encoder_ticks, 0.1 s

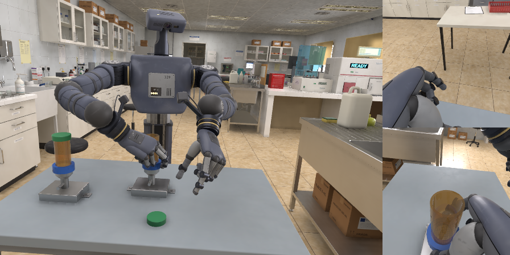R joints 77 25 -79 57 123 -72 -31, 592 -56 102, -46 23 -86, 44 90 1, 60, tips 15 9 125, 24 84 125, 7 85 125, -10 40 66, -21 39 59. L joints 72 4 -49 42 38 -53 60, 804 25 133, 17 -50 -85, -95 -32 0, 47, tips 15 -4 124, 15 -89 125, 6 -43 74, -10 -40 66, -21 -39 60. Torso joints 690. Base. Camera 1373 -81 408, -95 18 -24, 17 98 5
2927,2328,1144,2694,3444,1232,1696,60,15,9,125,24,84,125,7,85,125,-10,40,66,-21,39,59,2863,2091,1489,2530,2475,1440,2731,47,15,-4,124,15,-89,125,6,-43,74,-10,-40,66,-21,-39,60,690,0,0,2048

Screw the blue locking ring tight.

2938,2265,1152,2586,3453,1130,1593,60,15,10,125,24,84,125,7,84,125,-10,40,66,-21,39,59,2863,2091,1489,2532,2475,1440,2732,47,15,-4,124,15,-89,125,6,-43,74,-10,-40,66,-21,-39,60,690,0,0,2048
